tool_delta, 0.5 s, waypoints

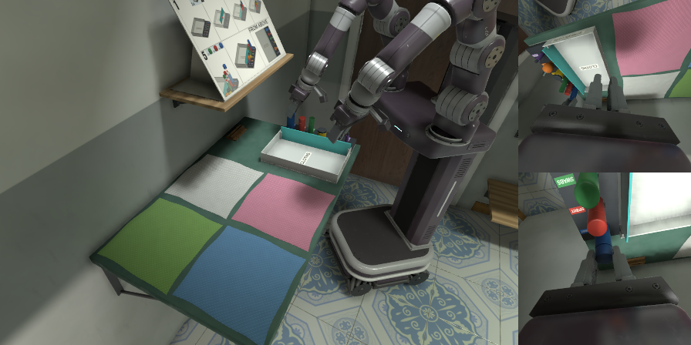R 121 591 1097, -34 93 17, -46 0 -89, 31. L 218 488 755, -22 93 30, -80 1 -60, 15. Base. Camera 704, -1 64 77, 100 1 0

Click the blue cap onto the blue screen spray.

R502499505500500500469 L500500500 B500500500
